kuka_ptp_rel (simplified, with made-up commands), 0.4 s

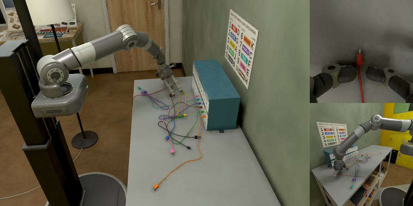R joints -28 75 33 62 137 -52 -24, 621 505 12, 25 6 -97, 40 -92 4, 13, tips 0 -19 158, 30 125 157, 0 17 160, -30 124 157. Torso joints 889. Base. Camera 510 -1015 893, 0 83 -55, 100 -4 -5

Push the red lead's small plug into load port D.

PTP_REL {A1 -0.19, A2 1.01, A3 0.01, A4 -1.19, A5 -0.06, A6 -0.05, A7 -0.40}
GRIP(13.1)
